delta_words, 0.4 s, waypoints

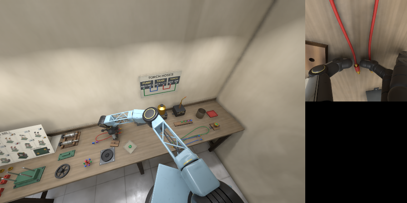R -378 1020 531, 16 98 11, -15 -8 98, 18, tips 0 -22 158, 30 121 160, 0 20 160, -30 125 157. Base. Head 15 45. Camera 1828, 0 71 71, 100 0 0

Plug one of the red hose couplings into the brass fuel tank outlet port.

R left 1 up 1 close 13t500506500i500504496m500492500r500500500 B500500500
